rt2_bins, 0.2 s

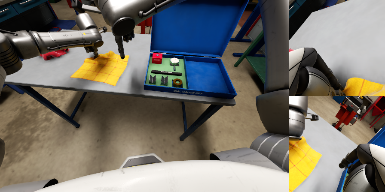R 571 16 1023, 0 0 -100, 97 -25 0, 74, tips 9 -10 133, 17 112 134, 6 47 80, -11 43 72. L 815 225 839, -7 -5 -100, -79 -61 8, 0, tips 17 -41 135, 18 -56 136, 7 -49 68, -11 -47 60. Base. Head -8 54. Camera 129 -9 1272, 58 -8 -81, -14 -99 0

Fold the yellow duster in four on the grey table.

0 128 128 128 128 128 128 73 128 128 128 128 128 128 128 128 128 128 128 128 128 128 131 128 128 128 255 128 128 128 128 128 128 128 128 128 128 128 128 128 128 128 128 128
